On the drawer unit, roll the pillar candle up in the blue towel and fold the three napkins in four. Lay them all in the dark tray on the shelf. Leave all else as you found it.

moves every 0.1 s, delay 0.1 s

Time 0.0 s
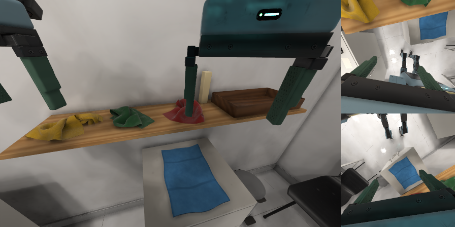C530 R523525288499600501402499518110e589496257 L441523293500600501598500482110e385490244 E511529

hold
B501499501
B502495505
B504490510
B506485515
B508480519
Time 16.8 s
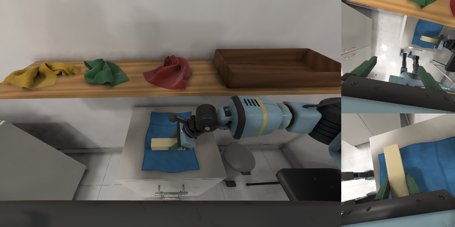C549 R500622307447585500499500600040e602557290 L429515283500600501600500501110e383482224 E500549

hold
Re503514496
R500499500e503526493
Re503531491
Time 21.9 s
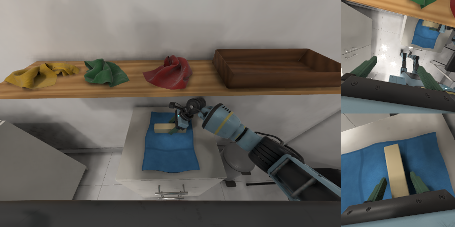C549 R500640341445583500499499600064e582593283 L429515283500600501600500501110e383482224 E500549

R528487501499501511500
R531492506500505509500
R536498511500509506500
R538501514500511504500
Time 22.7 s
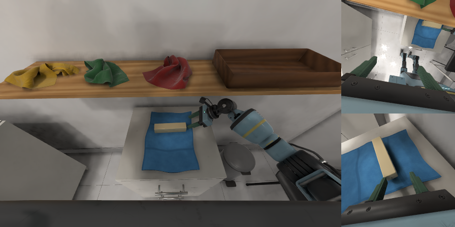C549 R526635350431571515522500598058e599595274 L429515283500600501600500501110e383482224 E500549

R495504522499514497497
R496503522499514497500
R496505522499514498500
R495505522499514498500
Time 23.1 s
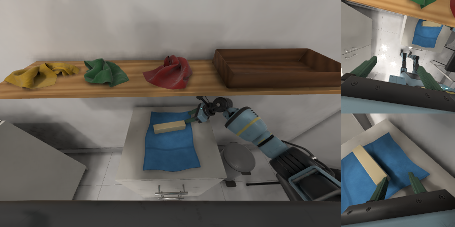C549 R525636358437574526539501592055e595595276 L429515283500600501600500501110e383482224 E500549

R495505522499514497495
R495504522500514497500
R497503520500514498500
R499502512500509499500
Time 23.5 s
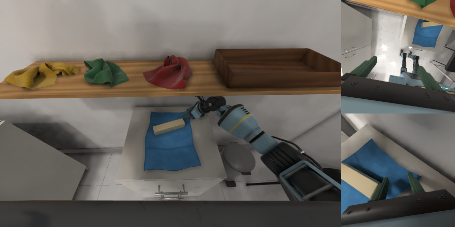C549 R523638367446576537557500582050e589594280 L429515283500600501600500501110e383482224 E500549

hold
hold
hold
R500491497501495502505
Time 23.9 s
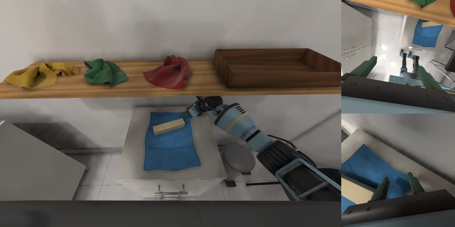C549 R522639371450576541564500577050e587594281 L429515283500600501600500501110e383482224 E500549

R499483494503490504510
R500479494504488506500
R498480492504488506500
R493487490503487504500
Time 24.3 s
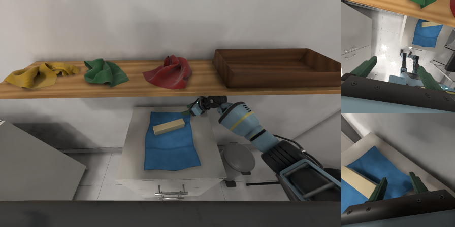C549 R522631368439570536551500586060e591593280 L429515283500600501600500501110e383482224 E500549

R486496486501485501503
R483499485500483500500
R483500485500483500500
R484500485500484500500
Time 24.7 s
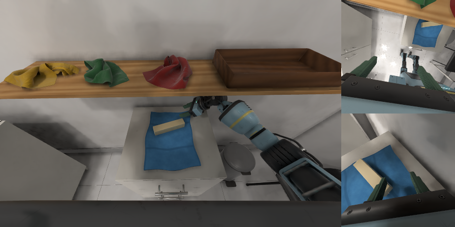C549 R516630362431569521529499596063e588592282 L429515283500600501600500501110e383482224 E500549

R484500484500484500500
R485500484500484500500
R485500484500484500504
R485499484500484500500
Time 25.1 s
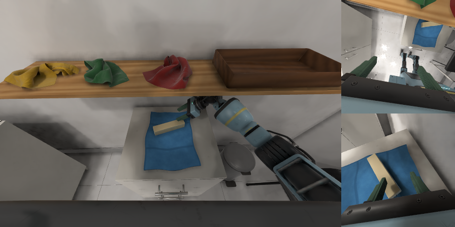C549 R510630356428569506508500600065e585591283 L429515283500600501600500501110e383482224 E500549

R485500484500484500500
R485500485500484500500
R485500485500484500503
R485500484500484500500
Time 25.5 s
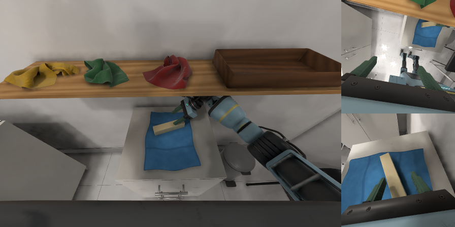C549 R503630349429569489484499599070e579589286 L429515283500600501600500501110e383482224 E500549

R486502485500485499500
R492510492500491499500
R497519497500497500500
R500524500
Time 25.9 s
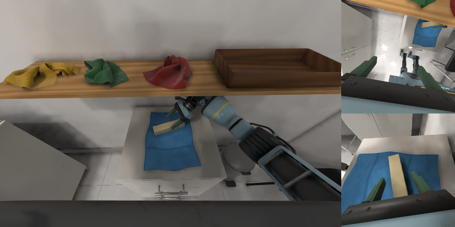C549 R499634344432570476467500594070e571588288 L429515283500600501600500501110e383482224 E500549

R500523500
R500514500
hold
R500500501
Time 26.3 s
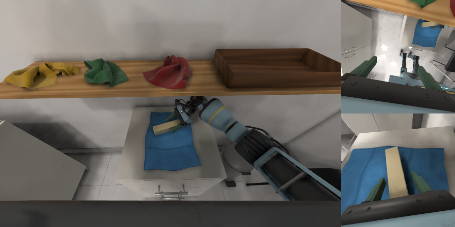C549 R499640344432570476467500594070e568589288 L429515283500600501600500501110e383482224 E500549

hold
R500500500
R500500500500500500494
hold
R500500500500500500494
R500499500500500500494
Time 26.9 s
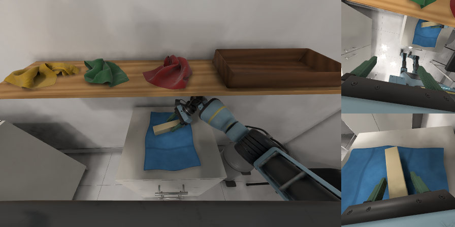C549 R499640344432570477467500594063e568589288 L429515283500600501600500501110e383482224 E500549

hold
R500500500500500500494
hold
R500500500500500500494
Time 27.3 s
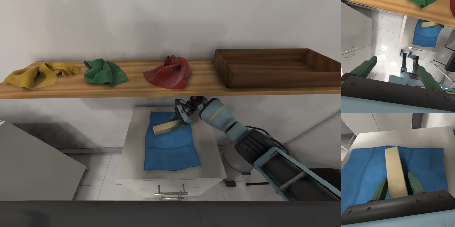C549 R499640344432570477467500594052e568589288 L429515283500600501600500501110e383482224 E500549

hold
R500500500500500500494
hold
R500500500500500500494
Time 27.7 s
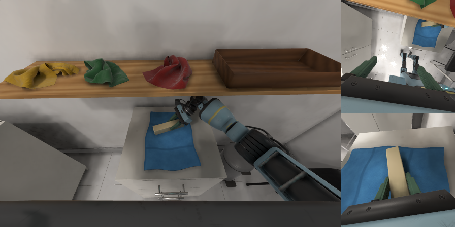C549 R499640344432570477467500594040e568589288 L429515283500600501600500501110e383482224 E500549

hold
R500500500500500500494
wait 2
R500496500
R500493500500501500500
R502494499500505500500
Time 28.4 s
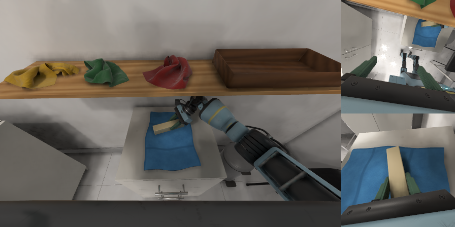C549 R499640344432570476467500594040e568589288 L429515283500600501600500501110e383482224 E500549

R504497497500509500500
R505498496500512501500
R504498496499512501500
R504499497499512501500
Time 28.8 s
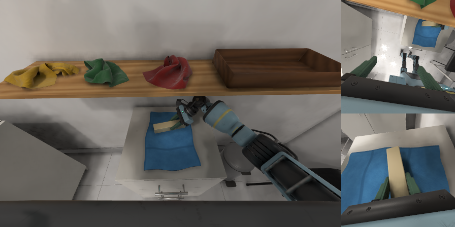C549 R500638343430570485479499598040e576593284 L429515283500600501600500501110e383482224 E500549

R503500497500511501500
R503502498500507500500
R501503499
R500503500
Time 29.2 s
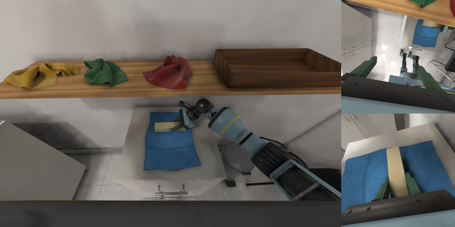C549 R502639342428570496494500600040e583596280 L429515283500600501600500501110e383482224 E500549

R499505500500500500528
hold
hold
hold
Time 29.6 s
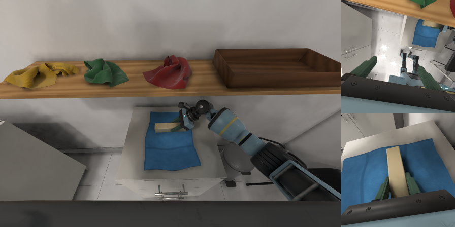C549 R501640342429570496494500600040e582597280 L429515283500600501600500501110e383482224 E500549

hold
hold
hold
hold
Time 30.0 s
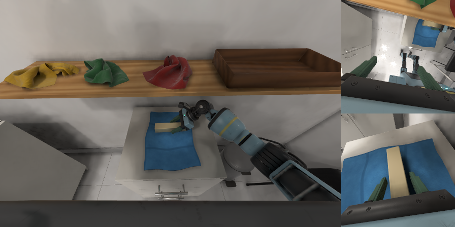C549 R501640342428570496494500600067e582597280 L429515283500600501600500501110e383482224 E500549

hold
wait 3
R504490500
R508480500
R509475500
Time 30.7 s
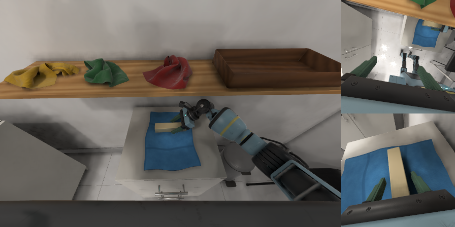C549 R502637342428570496494500600068e583596280 L429515283500600501600500501110e383482224 E500549

R509477501500501500497e509496500
R511486510500506500500
R514496520500512500495
R515500525500516500500
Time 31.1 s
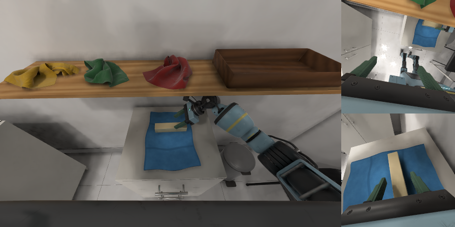C549 R507630345428570500500500600062e588594280 L429515283500600501600500501110e383482224 E500549

R515500525500517501497
R515501525500516501500
R516501525500516500497
R516500525500517499500
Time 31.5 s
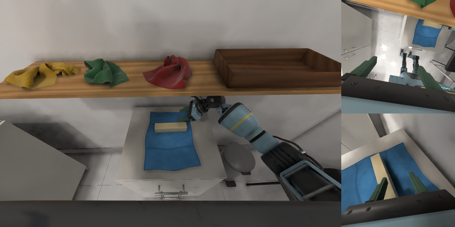C549 R513630356430569518524500597056e590594279 L429515283500600501600500501110e383482224 E500549

R517500525500517500497
R516500525500516500500
R515502524500515500500
R509509518499513498500
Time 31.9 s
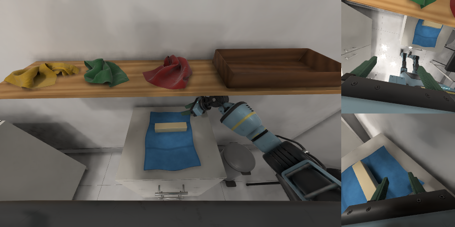C549 R521630366437570534547500588053e591593280 L429515283500600501600500501110e383482224 E500549

R503518511497511495500
R500521508496510494500
R500520507496509494497
R501513504
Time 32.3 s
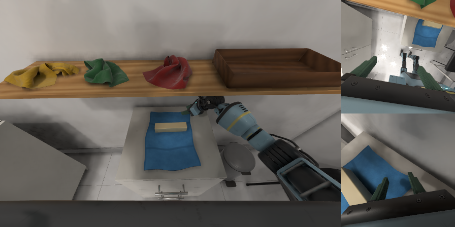C549 R522638372449576541562500578050e586593282 L429515283500600501600500501110e383482224 E500549

R501505501499502499500
hold
hold
hold
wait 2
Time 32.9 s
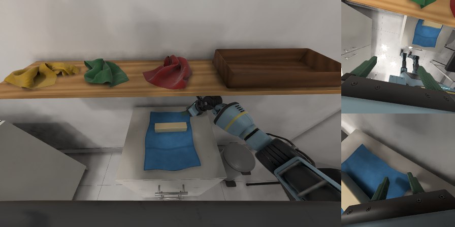C549 R522639372450577541564500577050e586593282 L429515283500600501600500501110e383482224 E500549

L501500500500499499500
L502501500501496496500
L503501500502493493500
L503501500502491490500e494504490
L505500500502488488500
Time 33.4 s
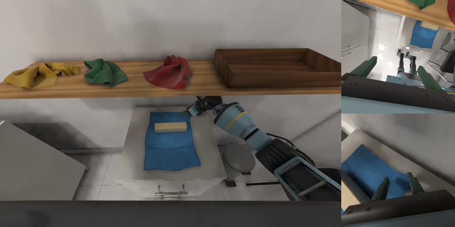C549 R522639372450577541564500577050e586593282 L430515283507600503599492508110e381484221 E500549

L507499501502485485500e491508487
L509498502501483481500e488511486
L510495502500481478500e487513484
L510492503499478475500e485516483
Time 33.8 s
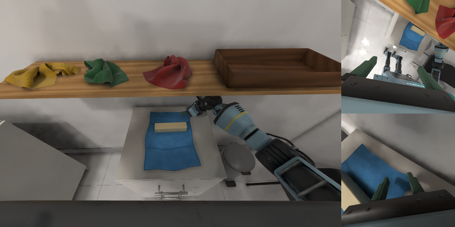C549 R522640372450577541564500577050e585593282 L433515283527596508592472527110e378487217 E500549

L511489505498476472500e484519483
L511484506496476469500e484522483
L510480507493476465500e483525484
L508476508489475462500e483528486
